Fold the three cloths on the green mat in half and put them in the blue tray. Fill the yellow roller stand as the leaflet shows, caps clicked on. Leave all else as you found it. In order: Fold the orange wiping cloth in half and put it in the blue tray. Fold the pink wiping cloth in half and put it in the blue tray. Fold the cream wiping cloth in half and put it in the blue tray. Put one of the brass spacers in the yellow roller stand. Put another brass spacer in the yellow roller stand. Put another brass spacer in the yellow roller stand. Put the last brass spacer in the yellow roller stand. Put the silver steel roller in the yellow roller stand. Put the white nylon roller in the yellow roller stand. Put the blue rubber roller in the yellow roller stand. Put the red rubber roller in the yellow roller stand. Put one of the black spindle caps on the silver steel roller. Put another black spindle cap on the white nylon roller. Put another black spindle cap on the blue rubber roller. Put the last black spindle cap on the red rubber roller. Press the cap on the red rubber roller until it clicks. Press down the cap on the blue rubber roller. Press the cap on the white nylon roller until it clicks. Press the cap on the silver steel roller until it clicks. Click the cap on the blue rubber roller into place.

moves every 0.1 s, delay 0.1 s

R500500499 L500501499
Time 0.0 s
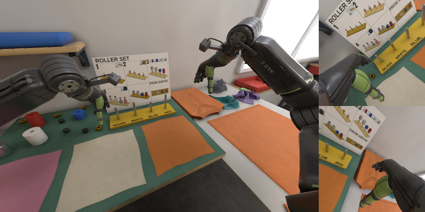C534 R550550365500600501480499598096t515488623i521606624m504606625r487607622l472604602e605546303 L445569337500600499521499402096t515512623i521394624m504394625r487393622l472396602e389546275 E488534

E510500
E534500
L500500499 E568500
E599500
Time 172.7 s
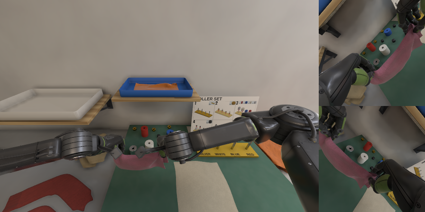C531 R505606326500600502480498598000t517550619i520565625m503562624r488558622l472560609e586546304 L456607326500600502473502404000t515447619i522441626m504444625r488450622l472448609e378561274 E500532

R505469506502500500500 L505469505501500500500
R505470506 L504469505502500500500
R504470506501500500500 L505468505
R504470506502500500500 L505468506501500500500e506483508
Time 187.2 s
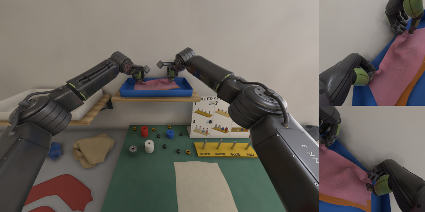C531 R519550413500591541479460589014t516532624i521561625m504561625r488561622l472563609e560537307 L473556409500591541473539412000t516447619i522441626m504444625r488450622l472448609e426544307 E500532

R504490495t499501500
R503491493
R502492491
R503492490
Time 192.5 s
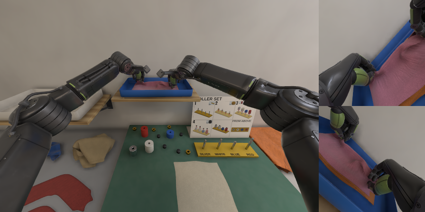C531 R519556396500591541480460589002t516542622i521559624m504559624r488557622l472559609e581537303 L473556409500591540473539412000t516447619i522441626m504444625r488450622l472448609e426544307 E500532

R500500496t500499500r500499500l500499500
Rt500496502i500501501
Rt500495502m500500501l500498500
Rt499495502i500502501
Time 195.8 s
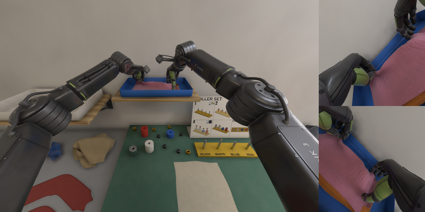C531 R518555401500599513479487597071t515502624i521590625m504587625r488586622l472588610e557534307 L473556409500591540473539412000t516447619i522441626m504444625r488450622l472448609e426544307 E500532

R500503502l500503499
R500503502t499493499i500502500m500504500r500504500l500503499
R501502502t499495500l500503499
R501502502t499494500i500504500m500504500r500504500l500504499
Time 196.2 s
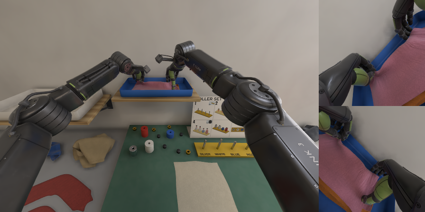C531 R517555402500599513479487597078t515497624i521591625m504591625r488591622l472592608e554534307 L473556409500591540473539412000t516447619i522441626m504444625r488450622l472448609e426544307 E500532

R500502502t499496500m500503500
R500502502t499498500l500502499
hold
Rt499501500
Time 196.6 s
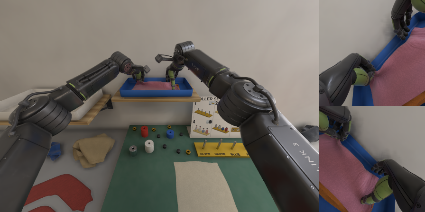C531 R517555403500599513480487597085t515494624i521594625m504594625r488594622l473594608e551534307 L473556409500591541473539412000t516447619i522441626m504444625r488450622l472448609e426544308 E500532

Rt499502500
Rt499503500
Rt499504500
R501501500t499505500 Lt504481489i498522491m500511495r500498500l500498500
R501499500502500500500t499505500 L500500500t501500500i499510496m500503498r500493500l500494500
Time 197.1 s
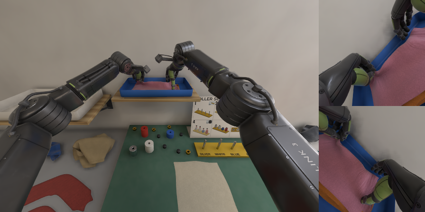C531 R517555403500599513480487597083t515496624i521594625m504594625r488594622l473593608e551534307 L473556409500591541473539412000t515447619i521441626m504444625r488450622l472448609e426544308 E500532

R501498499t499505500 L500499500t500516505i500501499m500497500r500492500l500491500
R502497499502500500500t499503501 L501498500t500520506i500499499m501496500r500492500l499492500
R502496498502500500500 Lt500525506i499497499m501493500r500493500l500493500
R502496497502500501500t500500501 L501499499t500513502i500496500m500496500
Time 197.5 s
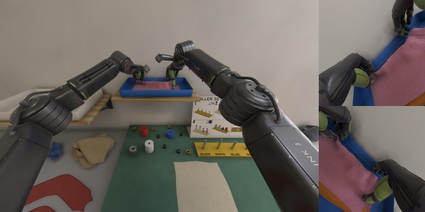C531 R518554403500599515480485597078t514501624i521594625m504594625r488594622l473593608e554534307 L473555409500591540473539412011t515466625i521440625m504440625r488440622l472438609e426543307 E500532

R501496497502500501500t501499500 L500499499t500506500i500495500m500495500r500495500l501495500
R501497498 L501498499r500496500l500496500
R501497498501500500500 Lt500503500i500495500m500496500r500495500l500495500
R500497497 L500499500t500503500m500496500r500496500l500496500
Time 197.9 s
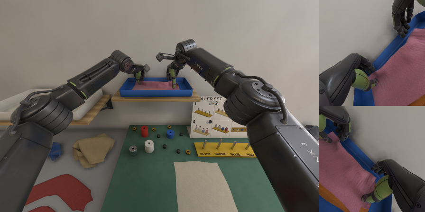C531 R518552403500598517480483596079t515500625i521594625m504594625r488594622l473593608e556533306 L473554409500591541473539412023t515472625i521434625m504434625r488434622l472432609e427543308 E500532

R501497497501500500500 Lt500504500i500495500m500495500r500495500l500495500
R501498497502500500500 L500499499
R501499498 L500499499t500502500
hold
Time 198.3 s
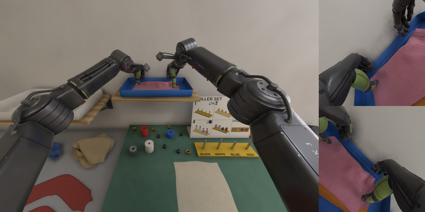C531 R518551403500598519480481596079t515500624i521594625m504594625r488594622l473593608e558533306 L473554410500591541473539412031t515476625i521430625m504430625r488429622l472427609e428543308 E500532

R500500498
hold
Lt500501500m500499500r500499500l500499500
R501497498501500500500 L500497498
R501494496503500500500 L500494498t500502500i500498500m500498500r500498500l500498500
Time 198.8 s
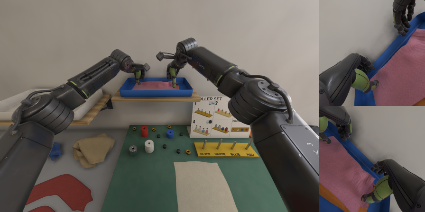C531 R519550402500598520480481596079t515500624i521594625m504594625r488594622l473593608e559533306 L473553410500591541473539412033t515477625i521430625m504429625r488428622l472427609e428543308 E500532

R502490495505500500500 L500490498t500502500
R503488494506500500500 L500488497t500503500i500497500m500498500r500497500l500497500
R502488493506500500500 L500486496r500498500
R501489492505500500500 L500486496t500504500i500497500m500497500r500497500l500496500
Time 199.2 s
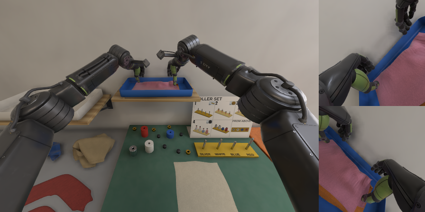C531 R519545401500596528480473594079t515500624i521594625m504594625r488594622l473593608e566531305 L473548409500591541473539412038t515479625i521426625m504427626r488425622l472424609e429540307 E500532

R501489492505500500500 L500487492m500497500
R501489492504500500500 L500488488499500500500t500504500i500496500m500496500r500497500l500497500
R502490491504500500500 L498487483r500497500l500498500
R501491490504500500500 L499487479498500500500t500503500i500497500m500497500r500497500l500497500
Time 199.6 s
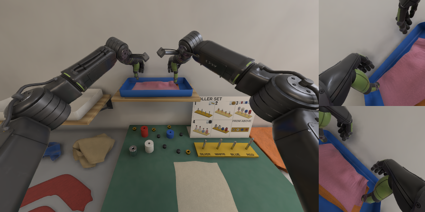C531 R520540398500594534480466592079t515500624i521594625m504594625r488594622l473593608e571529303 L472542405500592540473538412046t515484625i521423625m504422626r488422622l472420609e427537306 E500532

R501492492503500500500 L499489481e490491494
R501494494 L500493486498500500500
R500498497501500500500 L499497492
R499500498
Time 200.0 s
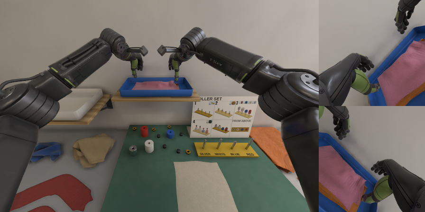C531 R520537396500593537480463591079t515500624i521594625m504594625r488594622l473593608e574528302 L472539399500593537473536411049t514485625i521421625m504421626r488421622l472418609e423534304 E500532

R500501499
hold
R501500497i500499500m500499500 L500500497t501502500i500498500m500498500r500498500l500499500
R501500490499500500500l499502499 L501500488
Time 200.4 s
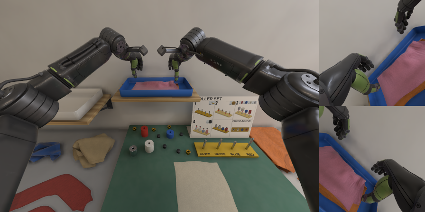C531 R520538396500593537480463591079t515500624i521594625m504594625r488594622l473593608e574528302 L472539399500593537473536411050t515486625i521421625m504420626r488420622l472418609e423534304 E500532

R502500481498500500500r500498500l500501500 L501500478498500500500t500504500i500496500m500497500r500496500l500496500
R504500471497500500500t500505500i500497500m500499500 L502499467497500500500m500497500
R506500465496500500500t500503500i500498500m500498500l499500500 L503499460496500499500t500504500i500496500m500496500r500496500l501497500
R507499463495501501500t500506500i500496500m500497500r500499500l500499500 L505500459495500500500t500504500i500497500r500497500l501498500
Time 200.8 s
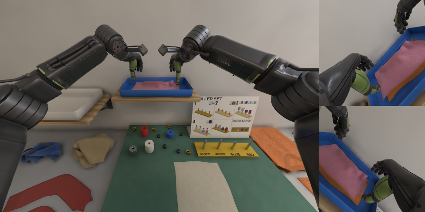C531 R522537385500594534480467592074t515503624i521591625m504593625r488593622l473594608e582526299 L473538386500594534473533409058t515490625i521416625m504416626r487416622l472413609e415534301 E500532

R508500464495501501500t500501500i500498500m500497500r500498500l500498501 L507501460495500500500t500504500i500496500m500496500r500496500l500497500e487494492
R509501466495500500500t500504500i500497500m500499500 L508501461495499500500t500504500i500496500m500496500r500496500l500499500
R510501466495500500500t500498500i500501500r500499500l500501500 L509500462495499500500t500505500i500496500m500496500r500496500l500496499
R511502466496501500500l500501500 L510501464496500500500i500497500m500497500r500497500
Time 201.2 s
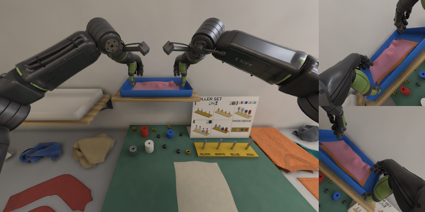C531 R525538370500596527481473594069t515506625i521589625m504590625r488591622l472592608e591525294 L476539369500596528474527407068t515495625i521411625m504411626r487411622l472410609e410532298 E500532

R512503466496501500500t500496500i500504500m500502500r500502500l500502499 L511504465496500500500t500504500i500496500m500496500r500496500l500495498
R514507466495500500500t500497500 L514509465495500500500
R516513466495500500500t500496500i500503500m500503500r500503500l500503499 L516513466495500500500t500504500i500496500m500496500r500496500l500497499e500496498
R518518466496500500500i500502500 L518518466496500500500
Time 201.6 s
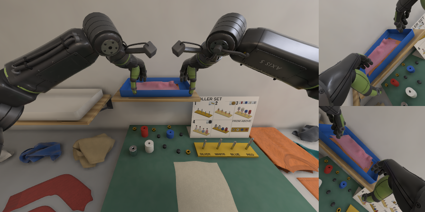C531 R531541355500598522482479596077t515501625i521593625m504592625r488593622l472595607e601526288 L482542354500598522474521406077t515499625i521407625m504407626r487407622l472405607e409531297 E500532

R518521467496500500500t500497500i500503500m500504500r500504500l500502499 L519521467496500500500t500503500i500497500m500497500r500497500l500498499
R518523469496501500500e524509482 L520524469496500500500
R519525471496501500500t500497500i500503500m500503500r500503499l500502499 L520525472496499499500t500502500i500498500m500497500r500497500l500498499
R519526473496500500500 L519526474496499499500
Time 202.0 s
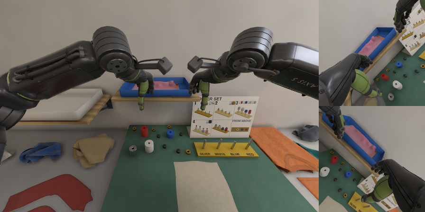C531 R540551341500599517483484597084t515497625i521596625m504596625r488597622l473594607e612530280 L490552340500599517475516404083t515502625i521404625m504404626r487403622l473405607e412532299 E500532

R518525477496500500500r500501500 L519525477497500500500
R518526480497501500500 L519526480497500500500
R518528481497501500500 L518528481497499500500
R518529482497501500500 L518530482497499500500e516505508
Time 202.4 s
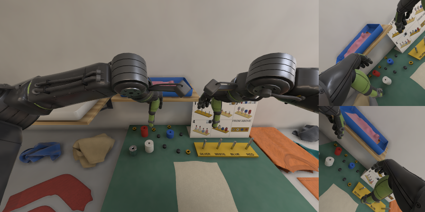C531 R548563332500599512484488598086t515496624i521597625m504597625r488598622l473596607e620538272 L498564331500599512476512404085t515503625i521403625m504403626r487402622l473404607e417534303 E500532

R518531482497501500500 L519532483497499500500
R518533483 L519533483498499500500
R518534484498501500500 L518534484498499500500
R518534485497501500500 L518535486
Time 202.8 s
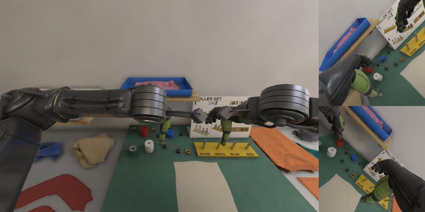C531 R556577325500600509485491599086t515496624i521597625m504597625r488598622l473596607e627546262 L507578324500600509478508403085t515503625i521403625m504403626r487402622l473404607e426539307 E500532

R517536486 L517537487498499500500
R515536488498501500500 L515536488e519515507
R514536489 L514536489499500500500e518515506
R513536490499500500500 L513537490498500499500e517518505
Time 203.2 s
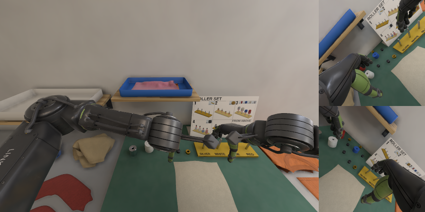C531 R563593320500600506487494599086t515496624i521597625m504597625r488598622l473596607e632554252 L514594319499600506479506402085t515503625i521403625m504403626r487402622l473404607e434546310 E500532

R512536490499500500500 L512537491
R511537491 L511537492499500500500
R510537492499500500500 L511536492
R509537492 L510537493
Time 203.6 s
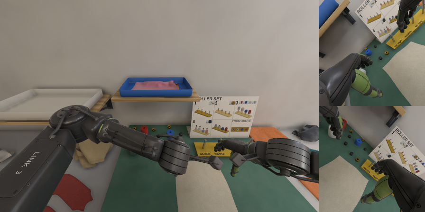C531 R569609316500600504486496599086t515496624i521597625m504597625r488598622l473596607e634558243 L519610316500600504479504402085t515503625i521403625m504403626r487402622l473404607e441555312 E500532

R509537493499500500500 L509538493499500500500
R509538493 L508539494e514521499
R508539494 L508539494e512520499
R507540495 L507540495500500499500e510523498
